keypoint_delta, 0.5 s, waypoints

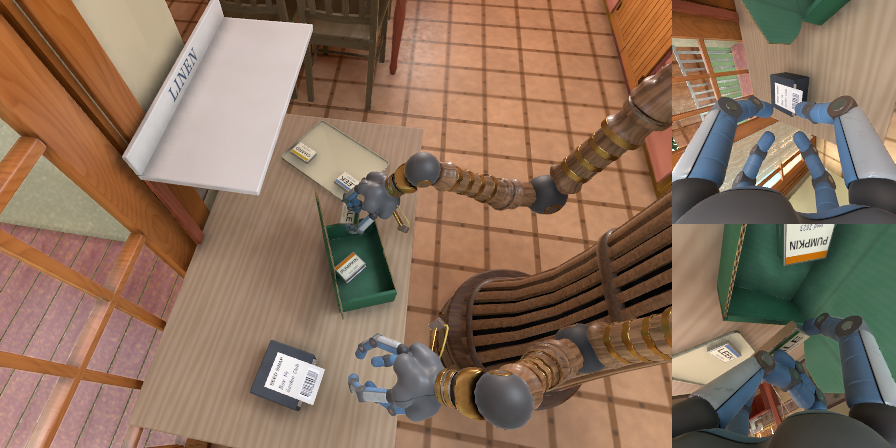R 16 936 548, -58 81 9, -80 -59 11, 0, tips 0 33 117, 49 1 180, 0 -7 151, -50 -1 180. L 39 822 98, -69 69 23, 68 51 52, 50, tips 0 35 179, 34 0 179, 0 -34 179, -34 0 179. Base. Camera 1079, -3 88 48, 100 3 0

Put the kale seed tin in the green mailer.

R506514387502501499501501499t500501502i488500497m500493495r513500496 L500500499503503503497498499t500500500i502500501m500498501r498500501 B501500500
